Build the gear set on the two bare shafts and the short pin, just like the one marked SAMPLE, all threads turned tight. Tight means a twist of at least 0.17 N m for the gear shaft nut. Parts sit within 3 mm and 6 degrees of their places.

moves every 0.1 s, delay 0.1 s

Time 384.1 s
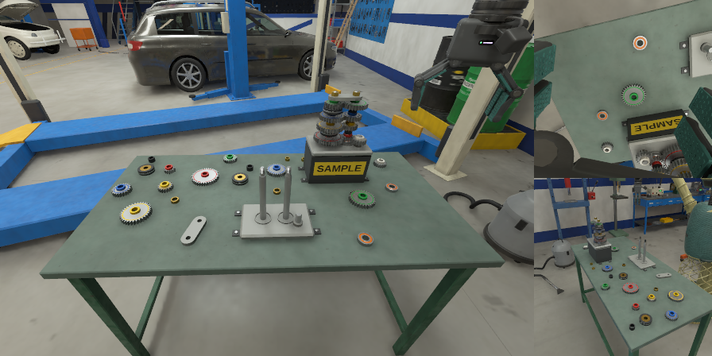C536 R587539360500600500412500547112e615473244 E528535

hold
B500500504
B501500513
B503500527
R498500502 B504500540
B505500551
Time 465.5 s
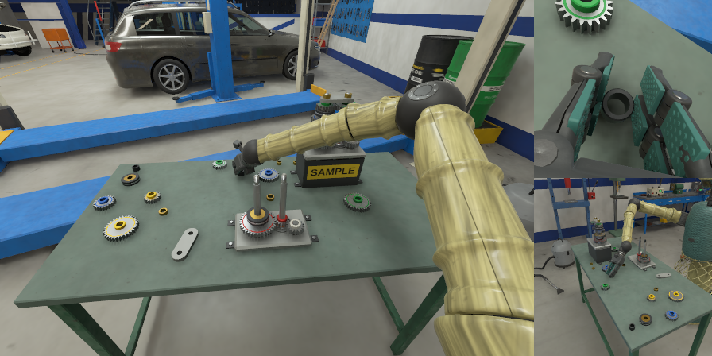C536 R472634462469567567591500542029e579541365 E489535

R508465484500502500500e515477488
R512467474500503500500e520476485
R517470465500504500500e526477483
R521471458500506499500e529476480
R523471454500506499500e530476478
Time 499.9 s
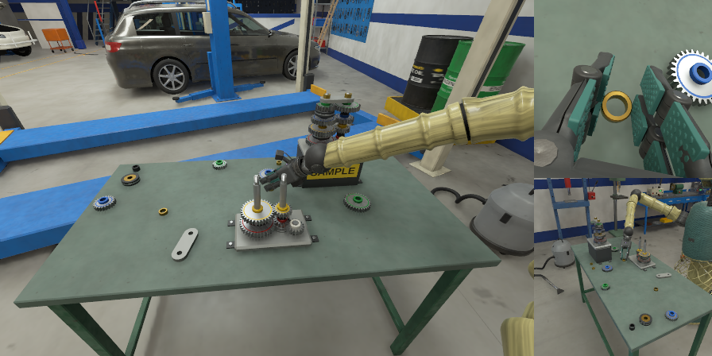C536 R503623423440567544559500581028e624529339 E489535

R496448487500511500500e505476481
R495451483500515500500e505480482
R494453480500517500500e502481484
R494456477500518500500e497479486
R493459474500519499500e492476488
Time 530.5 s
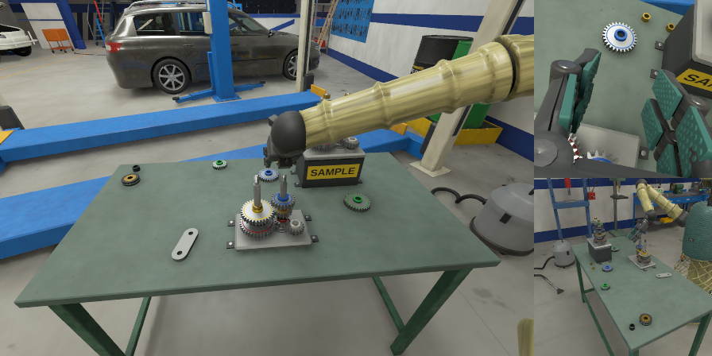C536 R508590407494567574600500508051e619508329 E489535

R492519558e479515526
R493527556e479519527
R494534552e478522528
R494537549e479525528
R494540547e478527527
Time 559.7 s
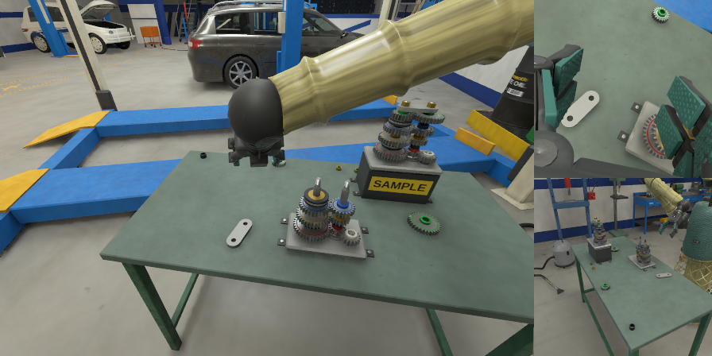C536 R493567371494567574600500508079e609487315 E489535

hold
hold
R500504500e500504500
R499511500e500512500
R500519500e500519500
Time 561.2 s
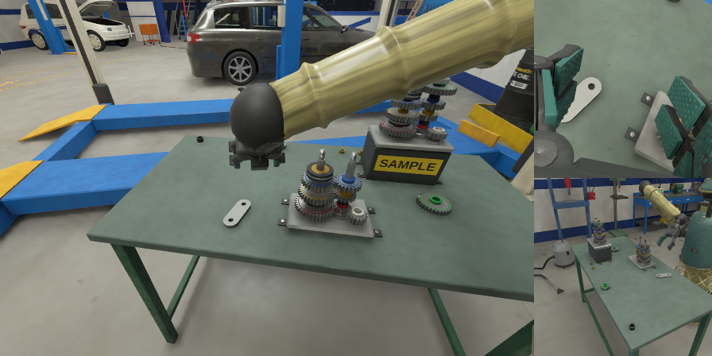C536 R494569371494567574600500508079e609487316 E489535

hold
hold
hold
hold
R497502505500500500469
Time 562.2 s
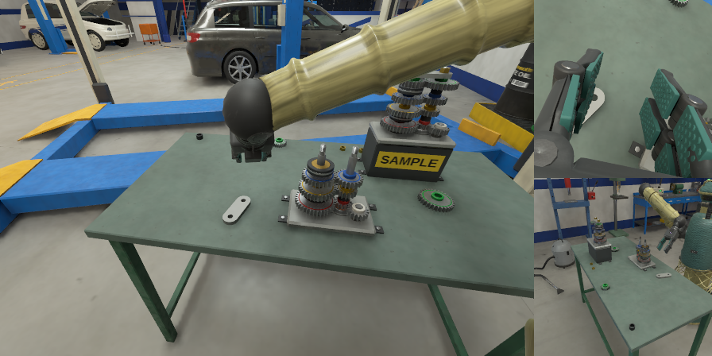C536 R489569379493567574600500509048e604488320 E489535

R473512550501497500500e473513528
R471513551501496500500e472514528
R471512552501496500500e472515527
R471512553501496501500e472517527
R471513552501496501500e472518526
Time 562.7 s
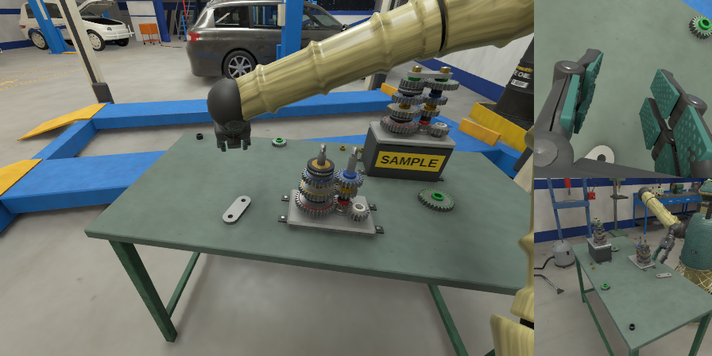C536 R475575406489568573599499515048e590495335 E489535

R472512552501497501500e471519525
R472512552501497501500e471521524
R471512552501496501500e470523524
R471512552501496500500e469523523
R471512552501496500500e467525522
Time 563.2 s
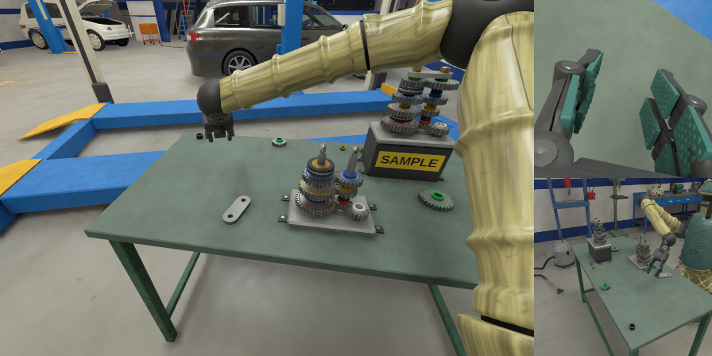C536 R460582434484568572598500521048e573506348 E489535

R471512552501496501500e467527520
R472511552501497501500e466529519
R472511552501497501500e464532519
R471512552501496501500e462534518
R471512553502496501500e459538517
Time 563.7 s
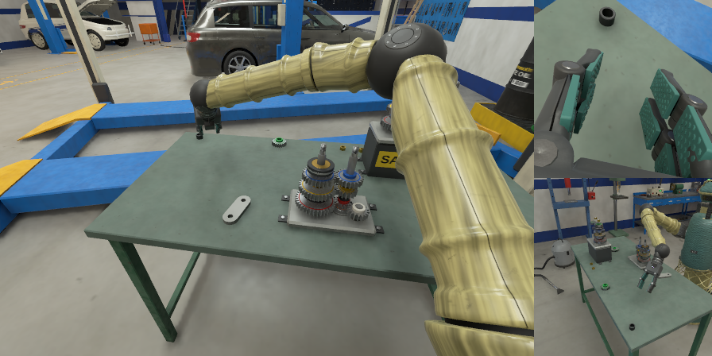C536 R445589463480568570596500527048e554521360 E489535

R471512552502497501500e457542515
R472511550502497500500e454546512
R474510548502497500500
R478509541502498501500
R482507533502498501500
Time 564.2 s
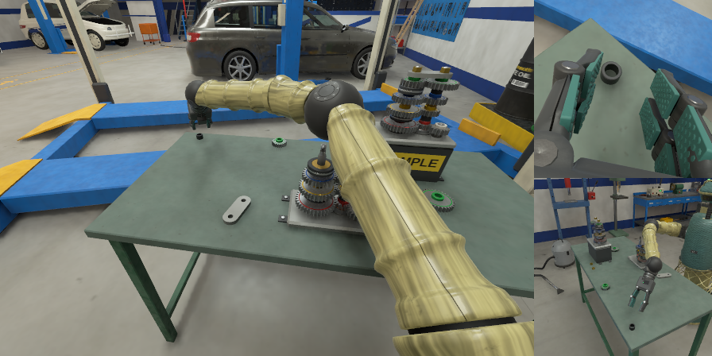C536 R430596490476568569594500533048e529545367 E489535

R487504524
R491503516
R495501508
R498499503501499500500
hold
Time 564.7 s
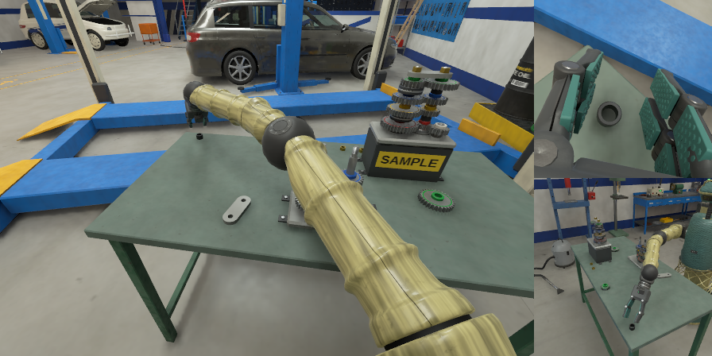C536 R424599502474567569594500535048e511560365 E489535

R499499500
hold
R500500500
R502505500
R501512500
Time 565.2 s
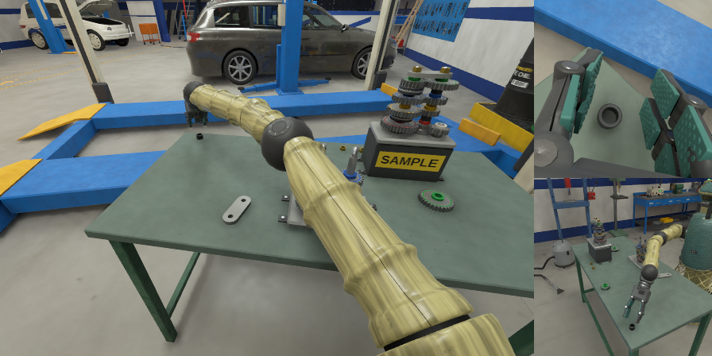C536 R423598502474567569593500536048e510560365 E489535

R500522499
R499529499
R499525499
R499518499e502511502
R500509499
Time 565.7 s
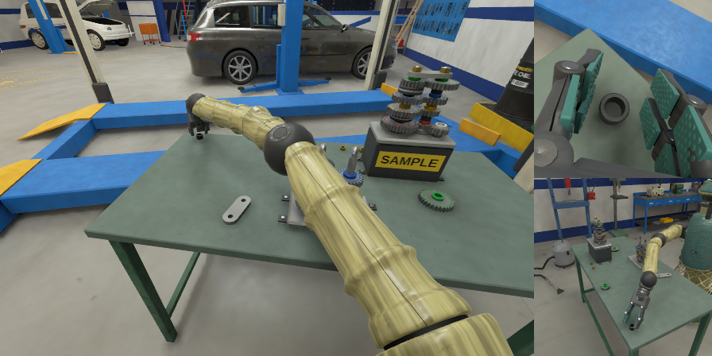C536 R423610502473567569593500536048e511564366 E489535

hold
hold
hold
hold
hold
R500499500500501500471
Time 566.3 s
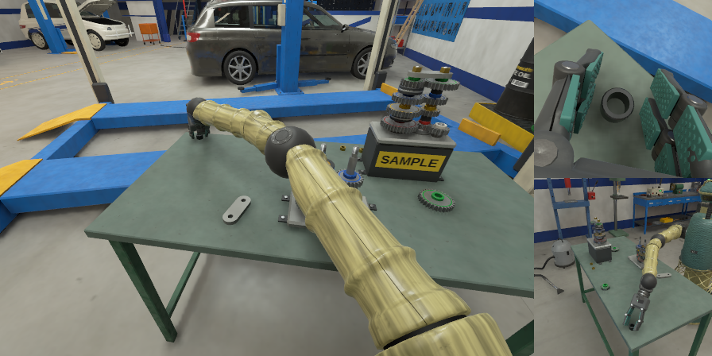C536 R424612502474567569593500536048e512566367 E489535

hold
R500500500500500500500
hold
hold
hold
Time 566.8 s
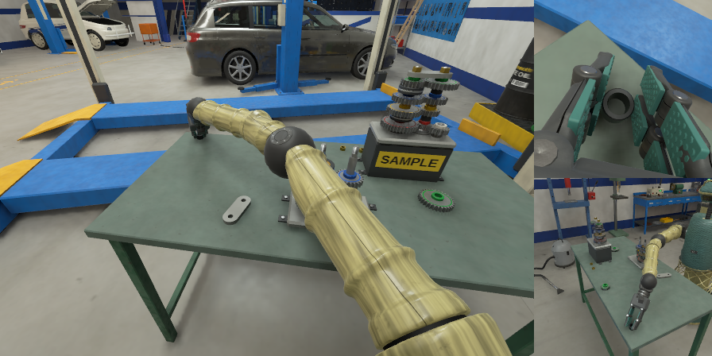C536 R424612502474567569594500535029e512566367 E489535

R499497499
R499492499
R502484498
R505476495500502500500
R511474489500504500500
R518479481500506500500
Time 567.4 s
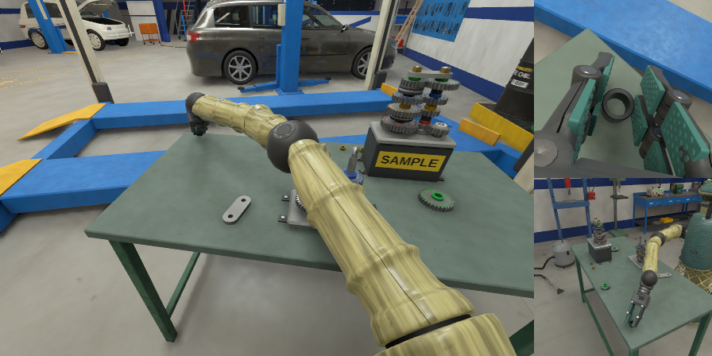C536 R424606501475567570594500534029e514561367 E489535

R526483473499508500500e541456500
R533483466499510500500e545453497
R537482462499512499500e541451492
R539481459499513499500e537451487
R540481459498513500500e535455485
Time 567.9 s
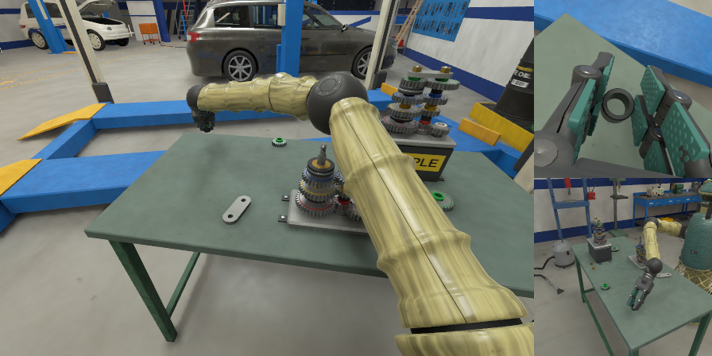C536 R439596486486566574598500518029e535536365 E489535

R540481459498513500500e533459484
R540481459498512499500e531462482
R539481459499512499500e529465481
R540481459499512499500e529468480
R540480459499512499500e528469479
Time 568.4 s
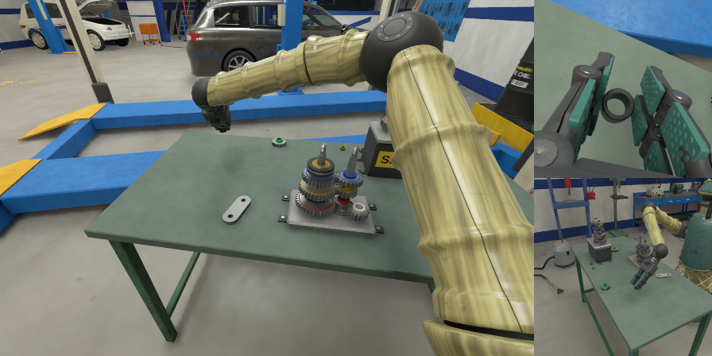C536 R460586463502566575600501496029e554513356 E489535

R540481459499512499500e528471478
R540481458499511499500e529473477
R539481459498511500500e529476477
R539480459498510500500e529477476
R539480459499510499500e529478475
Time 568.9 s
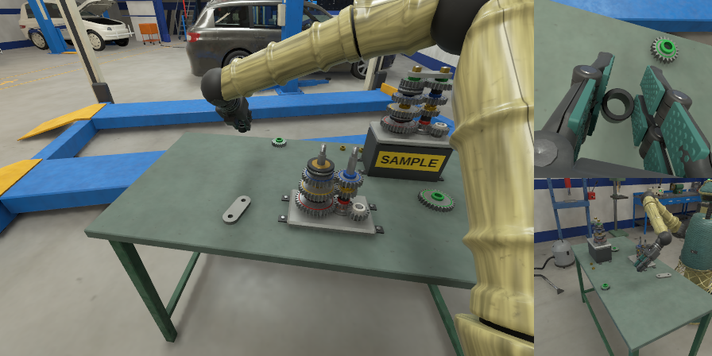C536 R482576441517566573597501476029e570498343 E489535

R540480458499510499500e529480474
R539481459499509499500e530482473
R539481459499509499500e530484471
R540481459499509499500e531486470
R540480458499508499500e533487469
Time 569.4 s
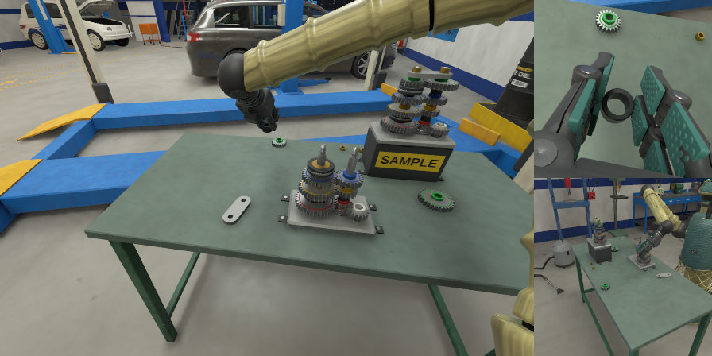C536 R503565418528567569592501461029e588488328 E489535

R539480459499507499500e534489469
R539481459499507500500e534492468
R539483458499507500500e535495466
R540484458500506499500e536498466
R540487458500505499500e543509472
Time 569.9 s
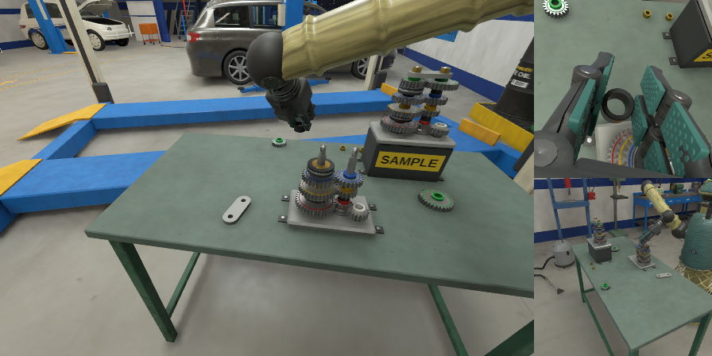C536 R524556396536567565587501450029e608483311 E489535

R540491458499505499500e549522482
R537495461499504499500e550533491
R531499468499503500500e541530492
R523501476e527519490
R515501484499502499500e515509491
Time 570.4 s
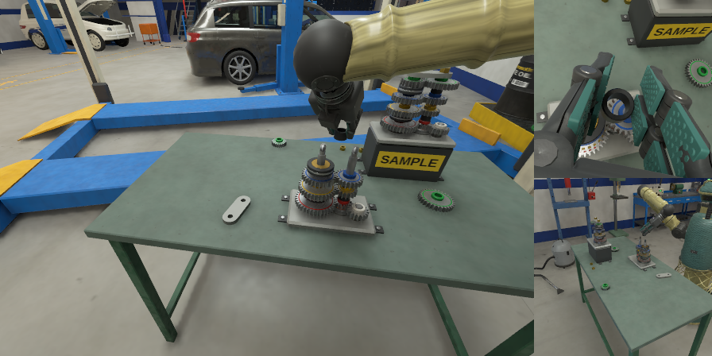C536 R544552374540567562583501445029e632495300 E489535

R508501491
hold
R500499500500500500500
hold
hold
R502501503
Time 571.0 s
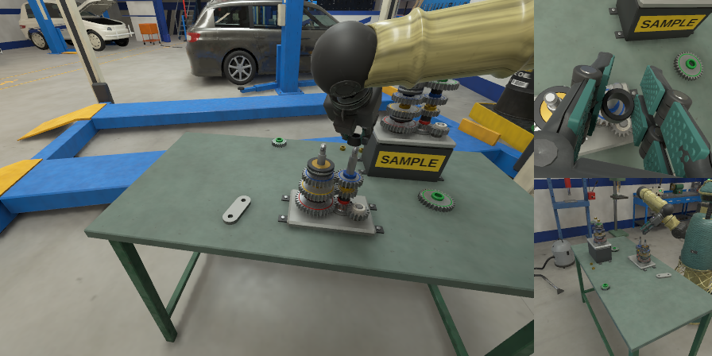C536 R548552370542567561583500444029e637497297 E489535

R505503508
R509506513
R510508515
R506511510
R502514505e503507507
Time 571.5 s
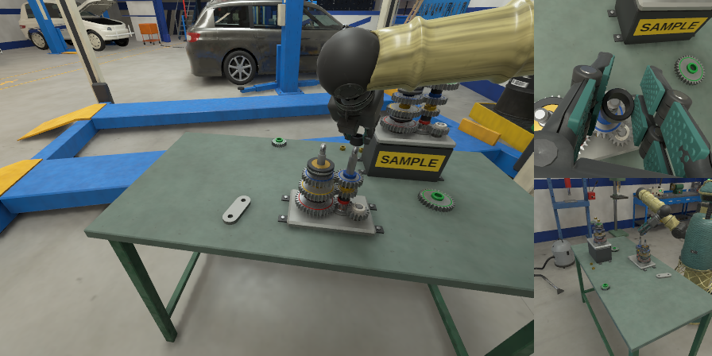C536 R552555375542567561583500444029e639500298 E489535

R501516501e502507507
R501518500e501506506
R500522499e500506507
R499525499e499506509
R500526500e499506509
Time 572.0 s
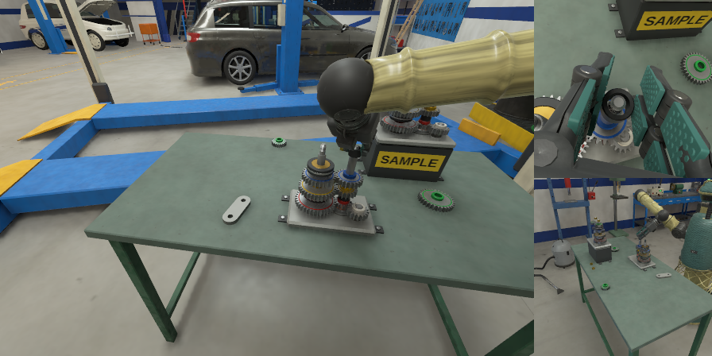C536 R553564376542567561583500444029e640504302 E489535

R500525499e499506509
R500518499e499505507
R500512499e499503505
Re500502502
hold
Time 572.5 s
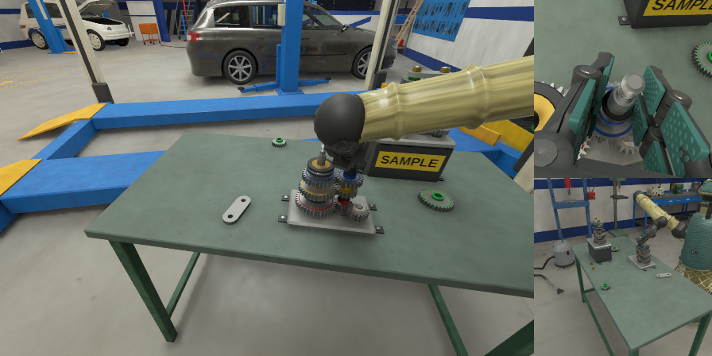C536 R553576376542567562583500444029e640506306 E489535

hold
hold
R500500500500500500500
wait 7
R500500500500500500512
hold
hold
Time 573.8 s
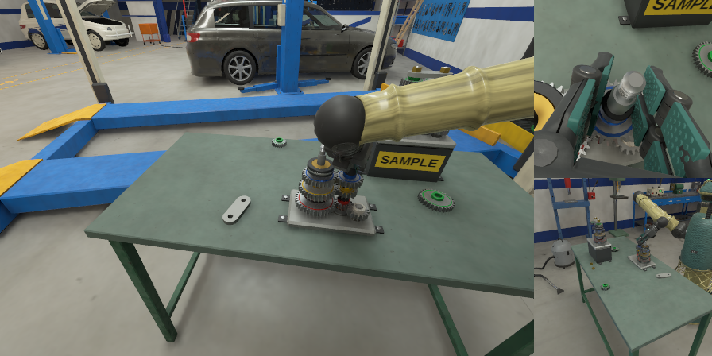C536 R553576376541567562583501444035e640507306 E489535

hold
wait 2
R499494499500500500510
R498487499
R498475499
R499464499e500491488
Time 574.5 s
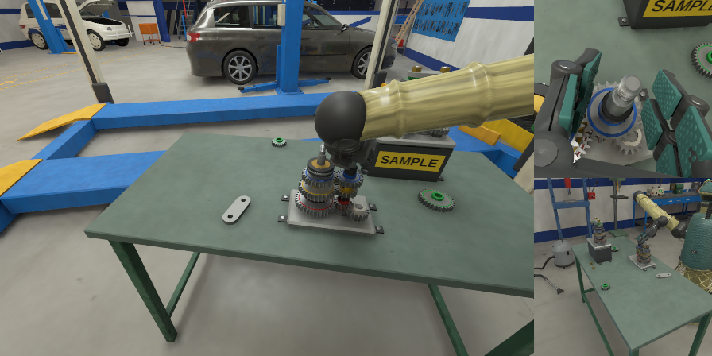C536 R553573376541567562583501444051e640506305 E489535

R499458499e501491487
R498457500e499490487
R496464506500499499500e496491492
R494475514500497499500
R491493524500495500500
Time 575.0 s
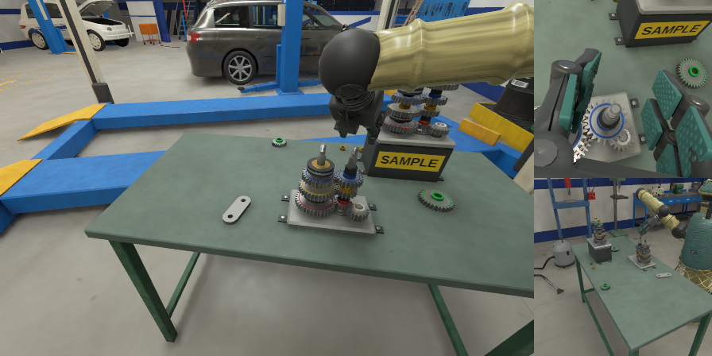C536 R552553377541567562583501444051e639501299 E489535

R489507531500494500500
R486517539500492500500e490506522
R483522546501490500500e490510527
R482525550501489500500e489511528
R481525552501489500500e487512529
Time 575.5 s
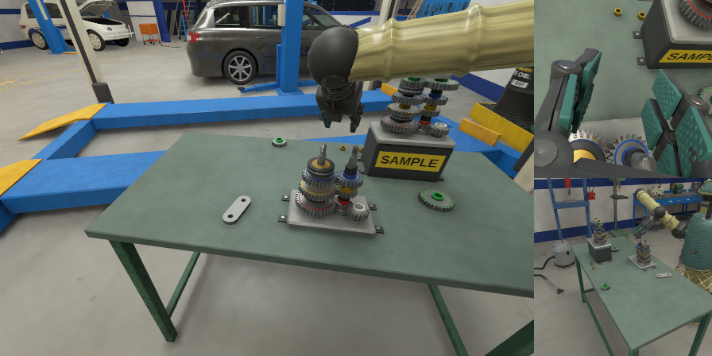C536 R546556395533567566589500455051e634502308 E489535

R480525552501488500500e487513528
R481525552501488501500e487513527
R482525552501488501500e486514527
R481524552501488501500e485516527
R480525553501488501500e484517528
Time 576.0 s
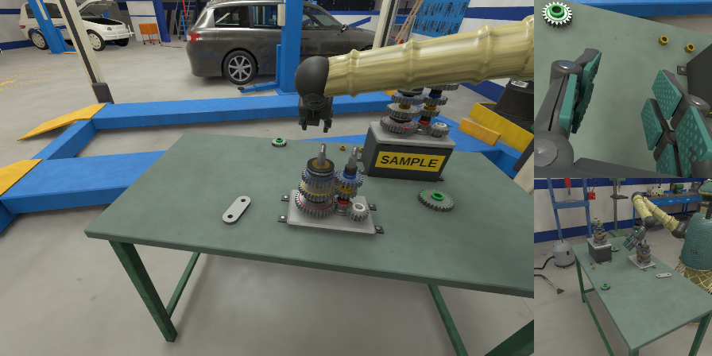C536 R536570423520567571596500474051e626508323 E489535

R481525552501489500500e483517528
R481525552501489500500e482518528
R481525551501488501500e481520527
R481525552501488501500e481521526
R481525552501488501500e478522527
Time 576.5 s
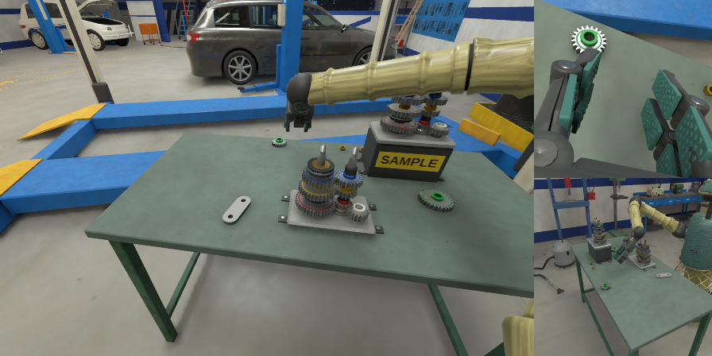C536 R526583452505568574600500493051e615516338 E489535

R481525552501489501500e477523526
R482523549501489501500e477524525
R484520542501490500500e479522522
R487516535502492500500e482519518
R490511524502495501500e487515512
